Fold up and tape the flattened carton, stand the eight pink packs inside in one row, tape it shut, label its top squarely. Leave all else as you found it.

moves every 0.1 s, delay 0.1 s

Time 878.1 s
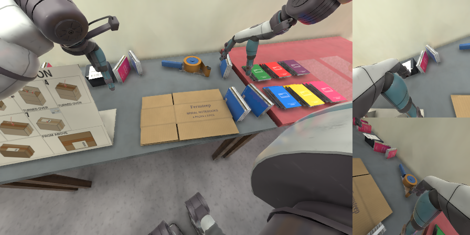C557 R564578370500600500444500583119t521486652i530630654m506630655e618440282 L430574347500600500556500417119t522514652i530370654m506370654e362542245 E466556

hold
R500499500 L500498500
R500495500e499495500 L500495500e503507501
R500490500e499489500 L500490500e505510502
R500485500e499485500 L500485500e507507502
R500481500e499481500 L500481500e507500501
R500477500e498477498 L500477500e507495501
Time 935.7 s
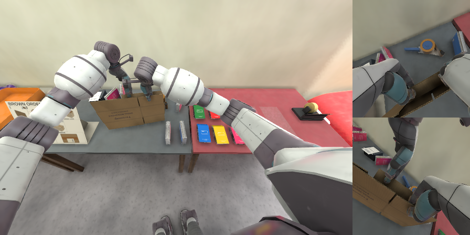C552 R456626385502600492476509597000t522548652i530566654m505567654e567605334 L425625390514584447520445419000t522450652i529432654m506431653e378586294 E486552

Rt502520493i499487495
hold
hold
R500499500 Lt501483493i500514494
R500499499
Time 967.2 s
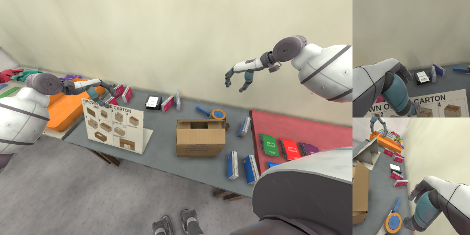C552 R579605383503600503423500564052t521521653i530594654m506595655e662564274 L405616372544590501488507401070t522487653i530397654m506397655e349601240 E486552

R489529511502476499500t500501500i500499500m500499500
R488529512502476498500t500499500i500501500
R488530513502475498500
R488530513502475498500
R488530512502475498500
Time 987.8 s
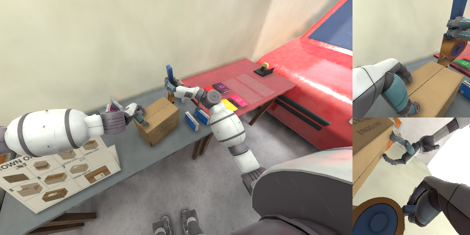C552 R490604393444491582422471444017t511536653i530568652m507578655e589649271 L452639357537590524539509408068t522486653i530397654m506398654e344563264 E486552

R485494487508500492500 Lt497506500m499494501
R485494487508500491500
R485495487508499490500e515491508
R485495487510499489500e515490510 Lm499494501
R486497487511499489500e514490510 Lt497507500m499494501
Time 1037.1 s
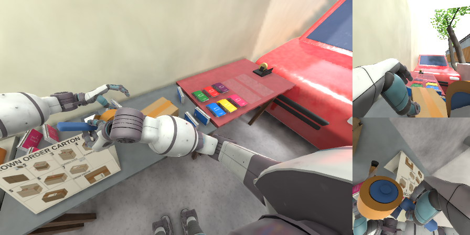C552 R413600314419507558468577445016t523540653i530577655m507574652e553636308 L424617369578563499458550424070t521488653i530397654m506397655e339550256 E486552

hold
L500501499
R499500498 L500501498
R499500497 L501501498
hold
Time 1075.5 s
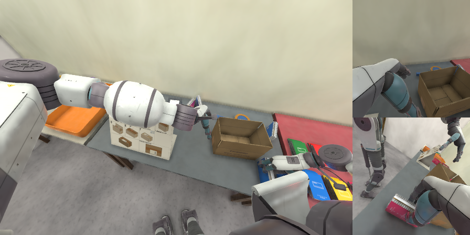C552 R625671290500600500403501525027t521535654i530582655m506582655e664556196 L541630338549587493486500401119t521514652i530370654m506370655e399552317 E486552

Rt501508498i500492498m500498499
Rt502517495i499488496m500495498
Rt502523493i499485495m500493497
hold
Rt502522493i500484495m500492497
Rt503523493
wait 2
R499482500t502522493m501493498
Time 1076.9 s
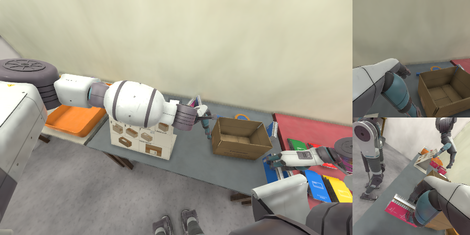C552 R624653290501600500403501525024t521536653i530580655m506581654e661550188 L541630338549587493486500401119t521514652i530370654m506370655e399552317 E486552

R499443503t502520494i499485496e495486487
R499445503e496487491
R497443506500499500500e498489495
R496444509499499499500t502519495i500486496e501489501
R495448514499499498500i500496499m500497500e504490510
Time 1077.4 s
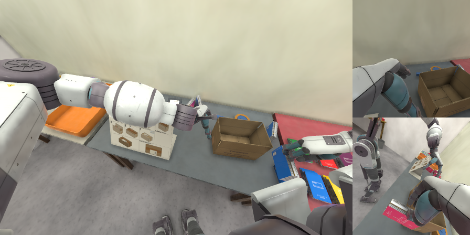C552 R624623291501600500403501525004t522549650i529569652m506576653e659543182 L541630338549587493486500401119t521514652i530370654m506370655e399552317 E486552

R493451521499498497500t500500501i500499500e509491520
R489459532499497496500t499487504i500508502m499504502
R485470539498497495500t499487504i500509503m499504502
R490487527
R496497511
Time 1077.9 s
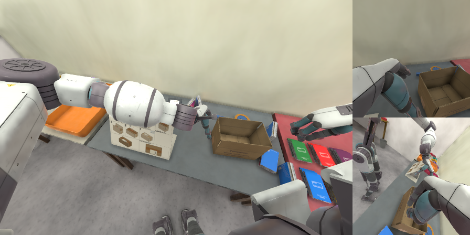C552 R620600304508600498403508521012t522543652i530573654m506577654e664537195 L541630338549587493486500401119t521514652i530370654m506370655e399552317 E486552

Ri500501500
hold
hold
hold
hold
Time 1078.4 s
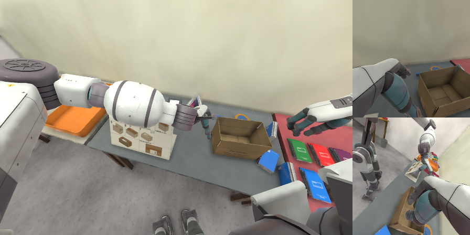C552 R619599306509600498403509521018t521539653i530577655m505577654e665537199 L541630338549587493486500401119t521514652i530370654m506370655e399552317 E486552

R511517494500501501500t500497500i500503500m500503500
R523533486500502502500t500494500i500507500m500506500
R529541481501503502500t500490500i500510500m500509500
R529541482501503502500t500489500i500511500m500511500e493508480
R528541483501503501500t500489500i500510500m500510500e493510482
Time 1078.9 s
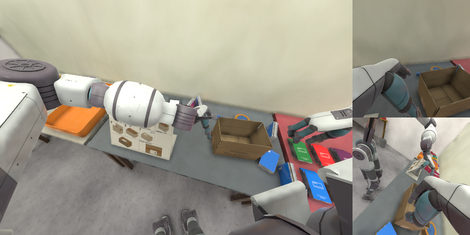C552 R626610302506600498403507523029t521534653i530583655m505583654e663537192 L541630338549587493486500401119t521514652i530370654m506370655e399552317 E486552

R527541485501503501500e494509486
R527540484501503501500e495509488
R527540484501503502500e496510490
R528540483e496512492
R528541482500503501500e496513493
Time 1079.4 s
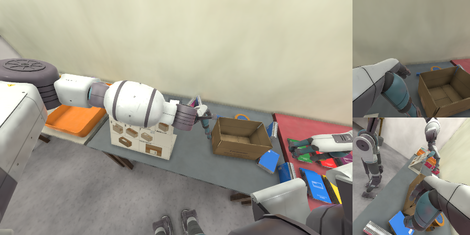C552 R640631294502600499404503528050t521523653i530593655m505593654e660543185 L541630338549587493486500401119t521514652i530370654m506370655e399552317 E486552

R528540483500503501500
R525537485501503501500
R516524491
R506509497
hold
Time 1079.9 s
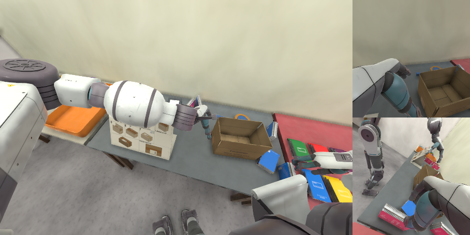C552 R653650285500600500406500533050t521523653i530593655m505593654e659550183 L541630338549587493486500401119t521514652i530370654m506370655e399552317 E486552

hold
hold
hold
R498518497
R497536494499500501500
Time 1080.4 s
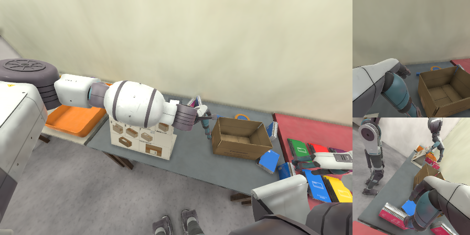C552 R653650285500600500405500533050t521523653i530593655m505593654e659549183 L541630338549587493486500401119t521514652i530370654m506370655e399552317 E486552

R497541493
R498535496
R499529497
R499523499e500513504
R499513500
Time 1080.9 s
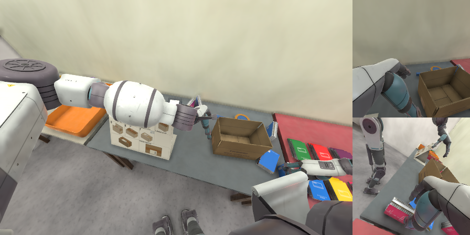C552 R651668283499600499405499533050t521523653i530593655m505593654e660556186 L541630338549587493486500401119t521514652i530370654m506370655e399552317 E486552

R500504500
hold
Rt500503500i500498500m500498500
Rt500506500i500494500m500495500
Rt500509500i500491500m500491500
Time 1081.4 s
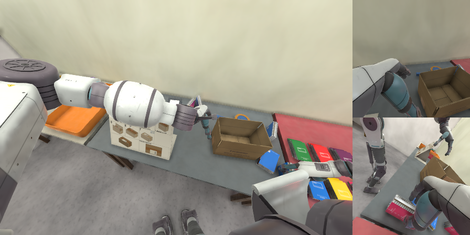C552 R652671283499600499405500533048t521524653i530592655m505592654e660558187 L541630338549587493486500401119t521514652i530370654m506370655e399552317 E486552

Rt500511500i500490500m500490500
Rt500510500i500489500m500489500
Rt500504500i500494500m500495500
Rt500499500i500499500m501500500
Rt501508497i500496498m501499498
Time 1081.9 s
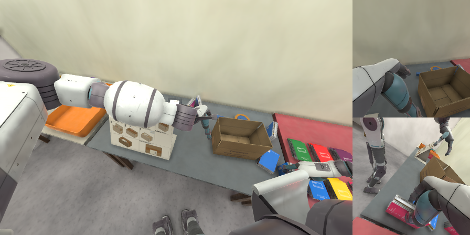C552 R652671283499600499405500533028t521532654i530580655m506581655e660558187 L541630338549587493486500401119t521514652i530370654m506370655e399552317 E486552

Rt502518495i500490497m500496498
Rt502524493i500486495m500493497
Rt502521494
Rt502522494i500485496m500492498
hold
hold
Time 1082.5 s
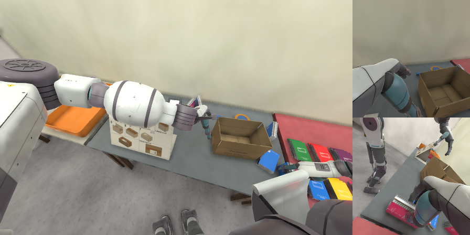C552 R651672283499600499405500533024t521535653i530579654m506580654e660558187 L541630338549587493486500401119t521514652i530370654m506370655e399552317 E486552

R500484500
R500467501
R500453501t502520494i499487495
R499448500
R497447503t502519495i499488496m501493497
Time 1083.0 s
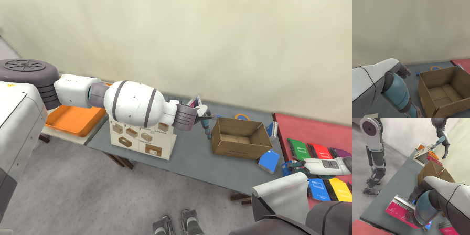C552 R651660283499600499406500533024t521535653i530579655m505580655e659552184 L541630338549587493486500401119t521514652i530370654m506370655e399552317 E486552

R493451508500499499500e498484493
R485458518499498498500t502520494i500487496
R477463528499497497500t502521494
R472467533499496497500
R471468533499496496500
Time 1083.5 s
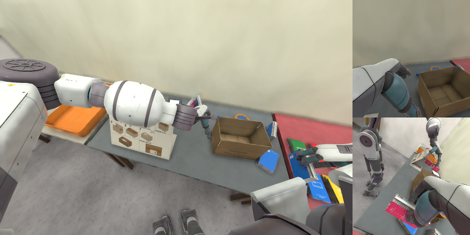C552 R644635292504600499405504530024t522535653i530579654m506580654e661542187 L541630338549587493486500401119t521514652i530370654m506370655e399552317 E486552

R470468533499497496500e511493528
R470468533499497497500e511496531
R470469533499496497500e511496535
R470471534499496496500e511496539
R468473535499496496500e510498543
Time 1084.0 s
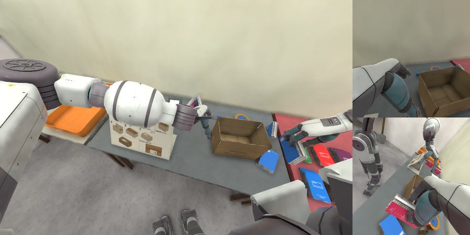C552 R631620307510599497403510524024t522535653i530579654m506580654e666539200 L541630338549587493486500401119t521514652i530370654m506370655e399552317 E486552

R467476536499496496500e510499546
R466482537499496496500e508500553
R467489538499496496500e506501556
R471510532499496496500e504502550
R478526524500497497500
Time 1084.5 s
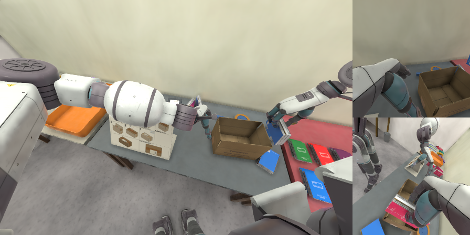C552 R614610326518598495403519516024t522535653i530579654m506580654e670538226 L541630338549587493486500401119t521514652i530370654m506370655e399552317 E486552

R489522512
R497509503
hold
hold
hold
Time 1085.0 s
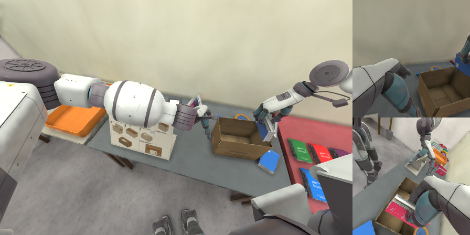C552 R608617333521598495403521514024t522535653i530579654m506580654e671538237 L541630338549587493486500401119t521514652i530370654m506370655e399552317 E486552

hold
hold
R500499501
hold
hold
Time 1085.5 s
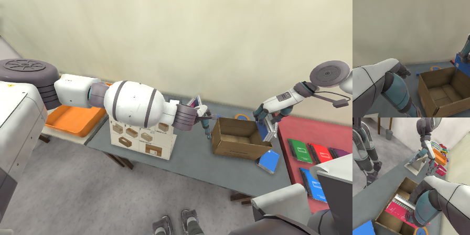C552 R608617333521598496403521514024t522535653i530579654m506580654e671538236 L541630338549587493486500401119t521514652i530370654m506370655e399552317 E486552

hold
hold
R501518500502500499500
R502538499504501498500
R503550498
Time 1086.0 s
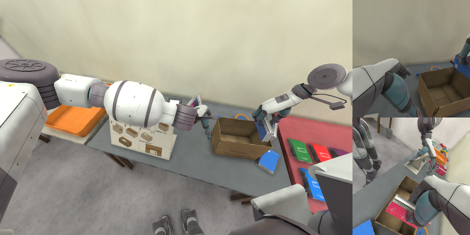C552 R609622333521598497403522514024t522535653i530579654m506580654e671538237 L541630338549587493486500401119t521514652i530370654m506370655e399552317 E486552

R504552499e500503510
R504553499e499505516
R503553499e499505518
R504553499e498506521
R504551499
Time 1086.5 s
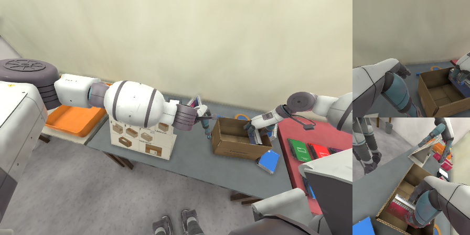C552 R610650333522598498404522515024t522535653i530579654m506580654e670540244 L541630338549587493486500401119t521514652i530370654m506370655e399552317 E486552

R502542499
R501530499
R500522499501500499500
R500517499
R500509500
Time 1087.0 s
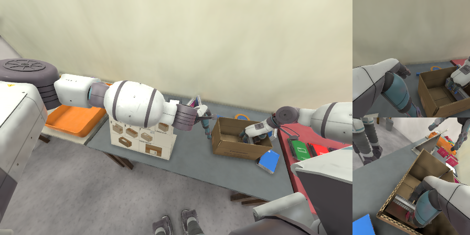C552 R611668332523597499404522515024t522535653i530579654m506580654e669542254 L541630338549587493486500401119t521514652i530370654m506370655e399552317 E486552

R500502500
Ri499486496m500492497
Rt502522493
R500501500t501516496i500490497m500494498
Rt501506499i500496499m500498499
Rt500499500i501500500m500501500
Ri500501500
Ri500501500m500501500
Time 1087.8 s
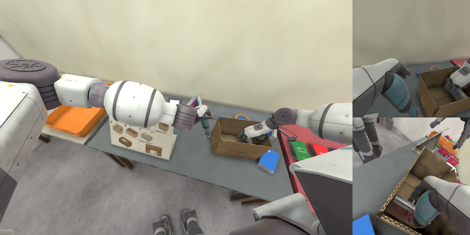C552 R612670332523597499404523515027t522533653i530580654m506581654e669542256 L541630338549587493486500401119t521514652i530370654m506370655e399552317 E486552

Rt500500499i500501500m500501500
Rt500498500i500503500m500504500
Rt500496500i500505500m500504500
Rt500496500i500504500
R500500500t500498500i500502500
hold
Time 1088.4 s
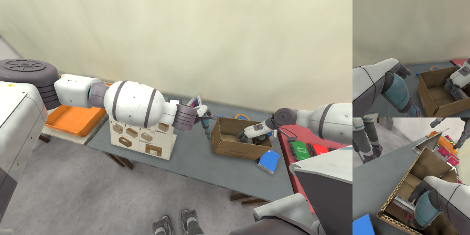C552 R612670332523597499404523515036t521529653i530585654m506585654e669542255 L541630338549587493486500401119t521514652i530370654m506370655e399552317 E486552

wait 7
R500500499
hold
hold
hold
R500491500
R499480500
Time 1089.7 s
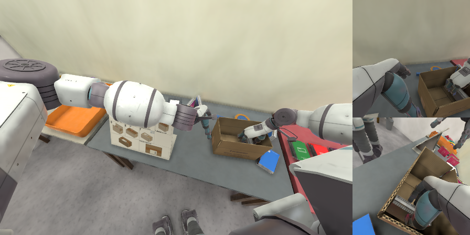C552 R612670332523597499404523515037t521529653i530585654m506586654e669542255 L541630338549587493486500401119t521514652i530370654m506370655e399552317 E486552

R498468500
R497460500m500501500
R496452500i500501500e503497475
R495448501
R494447501500500501500
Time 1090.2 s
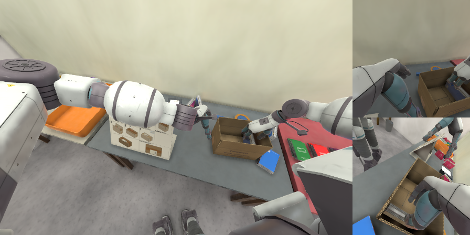C552 R611653332523597500404523515037t521529653i530586654m506586654e670540246 L541630338549587493486500401119t521514652i530370654m506370655e399552317 E486552

R495451501
R496469501
hold
R500500501
hold
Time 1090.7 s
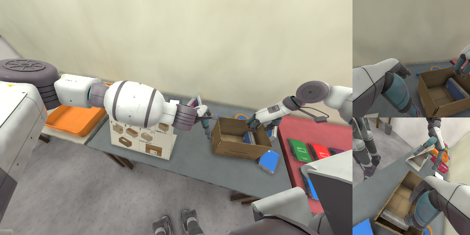C552 R608633332522598500404522515037t521529653i530586655m506587654e671538239 L541630338549587493486500401119t521514652i530370654m506370655e399552317 E486552

hold
hold
R517491507500503502500t500496500i500504500m500504500
R535484514501507504500t500494500i500507500m500507500e500503487
R548489519501509505500e501504485
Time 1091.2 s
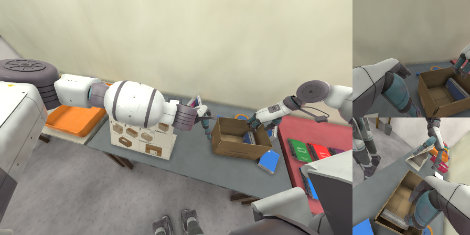C552 R611632333521598499404521517038t521529653i530587655m506587654e671538238 L541630338549587493486500401119t521514652i530370654m506370655e399552317 E486552

R552500520501510505500e500504494
R552509520501510505500e500503499
R550512521502510505500e500504502
R549513521502510505500e500505506
R549517519502510505500e500506511
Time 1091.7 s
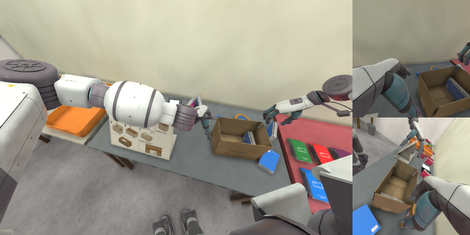C552 R636632344511599498407511534050t521523653i530593655m506593654e671540235 L541630338549587493486500401119t521514652i530370654m506370655e399552317 E486552

R548520518502510504500e500506515
R547523518502510504500e499505517
R542531516501508503500e498507524
R535536513501507502500
R519521510
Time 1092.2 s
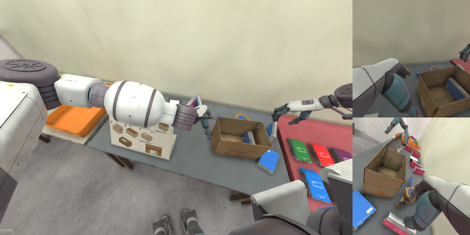C552 R660644353501600499413502549050t521523653i530593655m506593654e670543244 L541630338549587493486499401119t521514652i530370654m506370655e399553317 E486552

R506508503
hold
R499500498
R500503499500500500500
R500520499
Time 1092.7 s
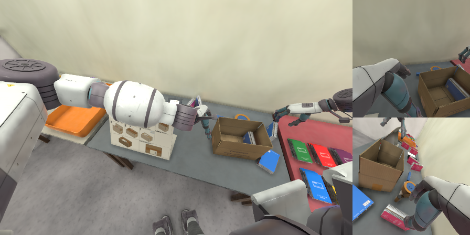C552 R665649355501600500415500552050t521523653i530593655m506593654e670544248 L541629338549587493486500401119t521514652i530370654m506370655e399552317 E486552

R499536499
R499541499
R500536500
R499529500
R499523499
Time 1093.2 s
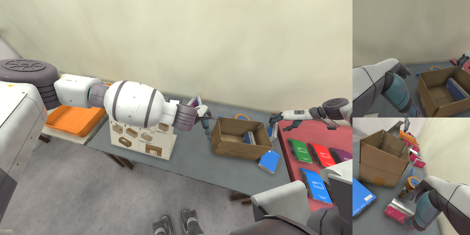C552 R665665354500600500415500552050t521523653i530593655m506593654e669546256 L541630337549587493486500401119t521514652i530370654m506370655e399552317 E486552

R500513499
R501505500
hold
Rt500502500i500498500m500498500
Rt500506500i500495500m500495500
Rt500509500i500492500m500492500
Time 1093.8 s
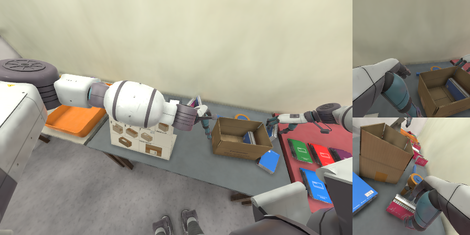C552 R665671355500600500415500552049t521523653i530593655m506593654e668546261 L541630338549587493486500401119t521514652i530370654m506370655e399552317 E486552

Rt500511500i500490500m500490500
Rt500510500i500489500m500489500
Rt500499500i500499500m500499500
Rt501505499i499496499m500499499
Rt502515496i499491497m500497498
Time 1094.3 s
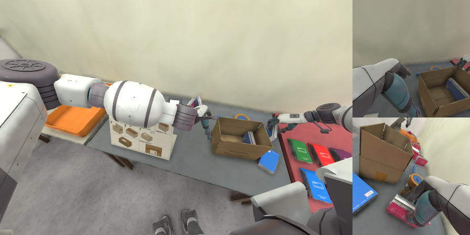C552 R665671355500600500415500552028t521534653i530582655m506582655e668546261 L541630338549587493486500401119t521514652i530370654m506370655e399552317 E486552

Rt502521494i499486496m500493497
Ri500487496
Rt502519494i500485495m500491497
Ri500485496
Rm500492498
R500497500
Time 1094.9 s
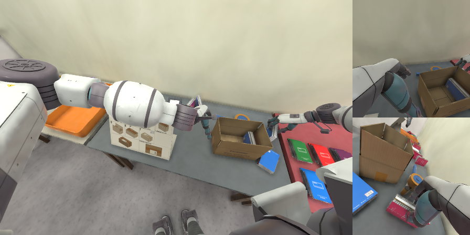C552 R665671355500600500415500552024t522536652i530581654m506581654e668546261 L541630338549587493486500401119t521514652i530370654m506370655e399552317 E486552

R500482500
R499464500
R499450499
R499444498e505495467
R497443498499500501500e504497471
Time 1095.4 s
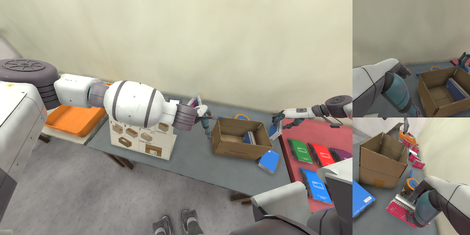C552 R664656355501600500415500552024t522536652i530581654m505581654e669545252 L541629338549587493486500401119t521514652i530370654m506370655e399552317 E486552

R493444499e503498475
R483447498500498502500
R473454494501496502500
R462460492501494503500
R456465491501494504500
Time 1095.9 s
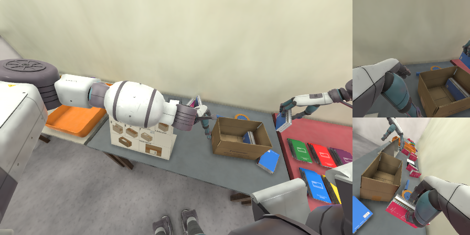C552 R656630353499600501413499549024t522536652i530581654m505581654e670543239 L541630338549587493486499401119t521514652i530370654m506370655e399552317 E486552

R451472490501493504500t501520494
R450477490502493504500
R448481490502493505500e500502492
R447484489501493505500e500503495
R446486489501492505500e500503499
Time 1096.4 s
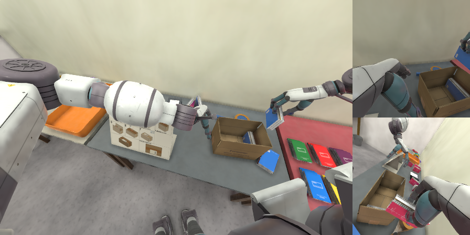C552 R630617348492600503408492538024t521536652i530580654m505581654e671542232 L541630338549587493486500401119t521514652i530370654m506370655e399552317 E486552

R446489488501492505500e500501501
R445491489501492505500e500501503
R445493489502493504500e500500505
R445497489502493504500e500502509
R446500489502492505500
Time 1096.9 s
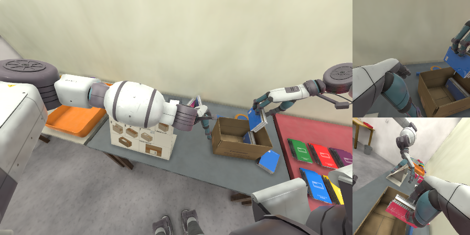C552 R602612342486599504404485525024t521536652i530580654m505581654e671542232 L541630338549587493486500401119t521514652i530370654m506370655e399552317 E486552

R448510489501492505500
R454518490501494504500
R472514494501497503500
R490505498
hold
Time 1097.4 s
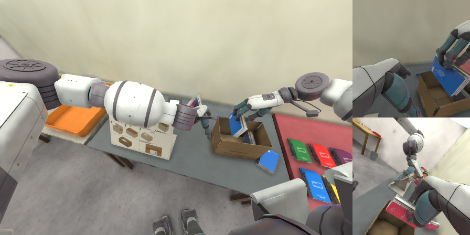C552 R580618337480598504403479515024t521536652i530580654m505581654e671543240 L541630338549587493486500401119t521514652i530370654m506370655e399552317 E486552

hold
hold
hold
R499520501501499501500
R499540500
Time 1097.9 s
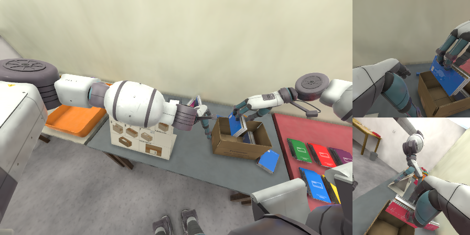C552 R580618338479598505404478515024t521536652i530580654m505581654e671543241 L541630338549587493486500401119t521514652i530370654m506370655e399552317 E486552

R499552500
R498552501501501500500e497506521
R497552501e497508522
R496551500
R497550500
